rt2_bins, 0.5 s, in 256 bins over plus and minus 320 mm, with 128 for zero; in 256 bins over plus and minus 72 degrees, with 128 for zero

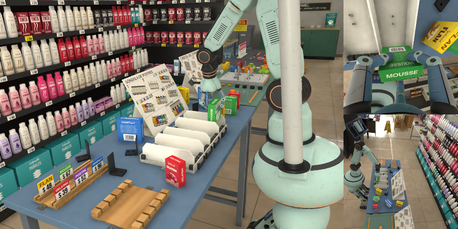R 316 -124 136, -1 -22 -98, -40 -89 20, 40, tips 0 -27 145, 21 11 145, -30 16 148. Base. Camera -194 1030 565, 50 -79 -35, -85 -53 -3

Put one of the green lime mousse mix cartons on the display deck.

0 126 128 112 128 128 128 209 128 128 128 128 128 128 128 128 128 128 128 128
